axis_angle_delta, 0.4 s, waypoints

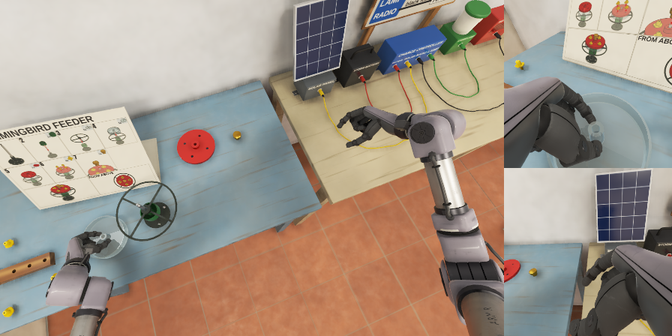R 521 -331 228, -9 62 -78, 99 0 -11, 32, tips 15 14 125, 23 78 126, 5 44 74, -11 40 66, -27 38 59. L 359 466 24, 35 -29 -89, -53 -85 7, 11, tips 15 -29 125, 22 -66 125, 5 -44 75, -11 -40 66, -27 -38 59. Base. Camera 215 -8 855, 36 -5 -93, -15 -99 0

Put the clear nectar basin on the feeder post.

right position: 0.0 0.0 0.0; gripper: 3.2; thumb: 0.0 -0.1 0.0; index: 0.0 0.0 0.0; middle: 0.0 0.0 0.0; ring: 0.0 0.1 0.0; little: 0.0 0.0 0.0
left position: 0.0 0.0 0.0; gripper: 0.0; thumb: 0.1 -1.1 -0.3; index: -0.1 1.2 -0.2; middle: 0.0 0.0 -0.3; ring: 0.0 0.0 -0.2; little: 0.0 0.0 -0.1
base: 0.0 0.0 0.0
